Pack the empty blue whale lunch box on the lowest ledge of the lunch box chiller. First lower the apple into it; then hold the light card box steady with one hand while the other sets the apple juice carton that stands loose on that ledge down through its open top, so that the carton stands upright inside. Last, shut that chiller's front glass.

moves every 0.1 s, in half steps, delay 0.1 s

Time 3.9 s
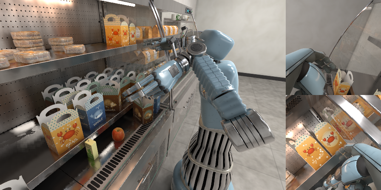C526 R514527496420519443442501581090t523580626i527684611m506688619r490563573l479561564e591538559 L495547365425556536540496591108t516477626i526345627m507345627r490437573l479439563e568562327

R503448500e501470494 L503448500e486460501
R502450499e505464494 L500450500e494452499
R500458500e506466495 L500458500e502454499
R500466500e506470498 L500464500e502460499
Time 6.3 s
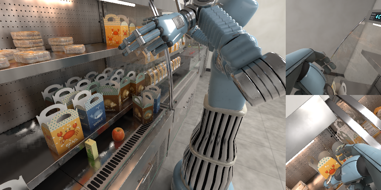C526 R513496495422520441440504580090t523580626i527684611m506688619r490563573l479561564e594512556 L495513365426556536540496591108t516477626i526345627m507345627r491437572l479440563e566527326

R488628441474470459500e491548504
R501654422464464449500e489564506
R522670403451460442500e492578503
R550670384437458435500e497592502
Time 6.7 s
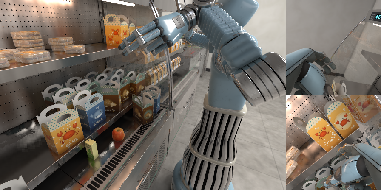C526 R511523482444526421431537562090t523580626i527684611m506688619r490563573l479561564e591523557 L495513365426556536540496591108t516477626i526345627m507345627r491437572l479440563e566527326

R579654372424460427500e504600499
R601624368412464421500e514608495
R612584369401474417500e523616487
R607540383394484410500e533620480
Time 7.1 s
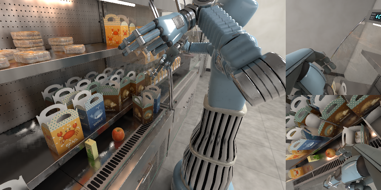C526 R528554454477495403455589506090t523580626i527684611m506688619r490563573l479561564e591545556 L495513365426556536540496591108t516477626i526345627m507345627r491437572l479440563e566527326

R587502406388494407500e545620473
R554480436388508402500e557618466
R519476468391518397500e567614459
R488488494400524395500e574606451
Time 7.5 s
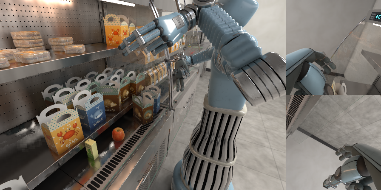C526 R545555434456442431517570430090t523580626i527684611m506688619r490563573l479561564e601571551 L495513365426556536541496591108t516477626i526345627m507345627r491437572l479440563e566527326

R467516513407528395500e579596445
R460546523418532396500
R462578526431532399500
R473596521438528406500
